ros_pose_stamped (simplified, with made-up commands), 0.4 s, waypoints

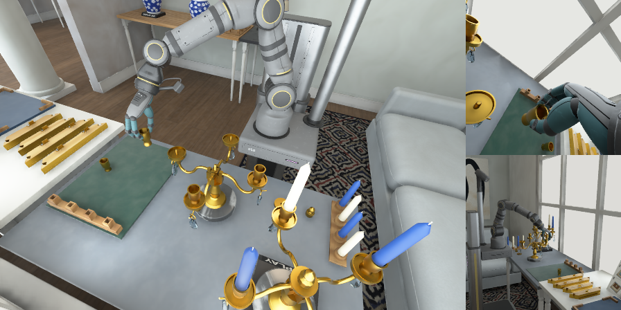R 402 -324 245, 0 2 -100, 96 -26 0, 23, tips 13 21 104, 20 58 105, 5 57 105. Base. Camera 791 60 656, -69 -20 -70, -34 94 7
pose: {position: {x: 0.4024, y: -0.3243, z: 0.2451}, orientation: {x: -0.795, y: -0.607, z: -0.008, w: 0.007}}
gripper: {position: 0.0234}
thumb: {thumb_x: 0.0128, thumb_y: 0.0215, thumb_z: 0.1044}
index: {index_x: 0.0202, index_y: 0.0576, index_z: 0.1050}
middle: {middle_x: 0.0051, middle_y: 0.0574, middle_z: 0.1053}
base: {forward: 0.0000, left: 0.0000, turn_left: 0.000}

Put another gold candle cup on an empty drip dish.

pose: {position: {x: 0.3928, y: -0.2367, z: 0.2592}, orientation: {x: -0.794, y: -0.607, z: -0.008, w: 0.010}}
gripper: {position: 0.0087}
thumb: {thumb_x: 0.0131, thumb_y: 0.0316, thumb_z: 0.1015}
index: {index_x: 0.0191, index_y: 0.0541, index_z: 0.1043}
middle: {middle_x: 0.0051, middle_y: 0.0513, middle_z: 0.1033}
base: {forward: -0.0001, left: 0.0000, turn_left: 0.000}
